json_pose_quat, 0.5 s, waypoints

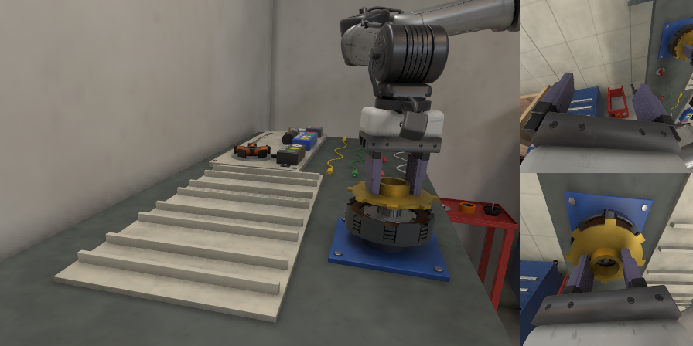R 500 -364 100, 0 0 -100, 61 -79 0, 45. L 446 -50 341, 0 0 -100, 0 -100 0, 94. Base. Camera 1004 -195 249, -75 -61 -27, -64 77 2
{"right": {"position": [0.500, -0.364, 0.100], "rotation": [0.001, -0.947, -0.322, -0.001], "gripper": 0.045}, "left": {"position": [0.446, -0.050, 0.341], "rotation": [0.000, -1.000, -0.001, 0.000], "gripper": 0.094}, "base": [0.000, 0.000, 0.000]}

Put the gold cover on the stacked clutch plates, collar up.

{"right": {"position": [0.500, -0.364, 0.074], "rotation": [0.001, -0.945, -0.327, -0.002], "gripper": 0.058}}
